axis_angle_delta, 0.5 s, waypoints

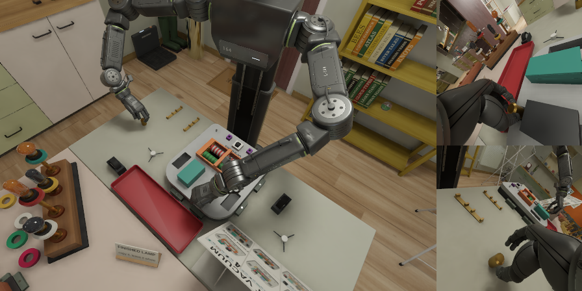R 378 -349 53, -1 0 -100, 11 99 0, 40, tips 12 13 104, 20 66 105, 5 66 105, -8 34 56, -18 33 50. L 593 95 83, 0 0 -100, -62 79 0, 13, tips 15 -27 104, 21 -54 106, 4 -49 105, -8 -36 47, -18 -35 42. Base. Camera 833 251 813, -52 -24 -82, -47 88 4

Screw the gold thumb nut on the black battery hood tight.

right position: -0.1 -0.1 0.0; gripper: 4.0; thumb: 0.0 0.0 0.0; index: 0.0 0.0 0.0; middle: 0.0 0.0 0.0; ring: 0.0 0.0 -0.1; little: 0.0 0.0 0.0
left position: -0.2 -0.2 0.6; rotation: 0.23 0.47 -0.86 0.5; gripper: 1.7; thumb: 0.0 0.2 0.0; index: -0.1 -0.3 0.0; middle: 0.0 -0.2 0.0; ring: 0.0 0.0 0.0; little: 0.0 0.0 0.0
base: 0.0 0.0 0.0
